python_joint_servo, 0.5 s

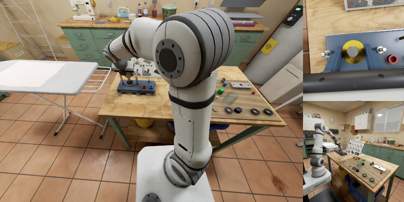R joints -37 14 102 -29 45 -120, 556 273 131, 50 -6 -87, -11 -99 0, 42. Torso joints 321. Base. Camera 0 146 527, 63 -3 -77, -5 -100 0
arm.servo_j([-0.639, 0.236, 1.783, -0.507, 0.791, -2.092])
arm.gripper.move(0.042)
torso.move(0.321)
base.move(0.000, 0.000, 0.000)

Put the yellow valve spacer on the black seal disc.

arm.servo_j([-0.640, 0.284, 1.865, -0.581, 0.679, -1.991])
arm.gripper.move(0.032)
